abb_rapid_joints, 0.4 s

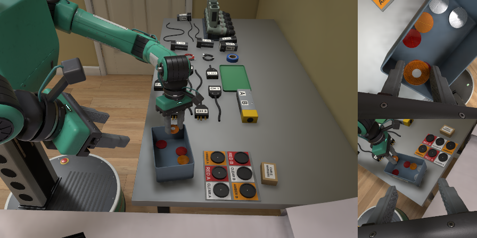R joints 39 73 -3 116 -74 83 -5, 511 -374 365, 46 57 -68, 71 -70 -11, 62. L joints 66 5 -63 83 -115 101 20, 592 -82 99, -1 -15 -99, -74 -66 11, 39. Torso joints 575. Camera 670 -718 711, -7 74 -67, 100 10 0
T_ROB_R: MoveAbsJ [38.9,72.8,-2.9,115.6,-73.5,83.2,-5.4], vmax, fine, tool0;
T_ROB_R: g_MoveTo 62.2;
T_ROB_L: MoveAbsJ [65.6,5.3,-63.3,83.1,-114.7,101.2,20.4], vmax, fine, tool0;
T_ROB_L: g_MoveTo 38.9;
Set_torso [574.5];

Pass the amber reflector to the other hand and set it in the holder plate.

T_ROB_R: MoveAbsJ [62.2,62.5,-19.0,109.0,-79.0,90.4,16.1], vmax, fine, tool0;
T_ROB_L: MoveAbsJ [65.2,7.8,-54.9,81.9,-108.1,96.4,15.1], vmax, fine, tool0;
T_ROB_L: g_MoveTo 35.3;
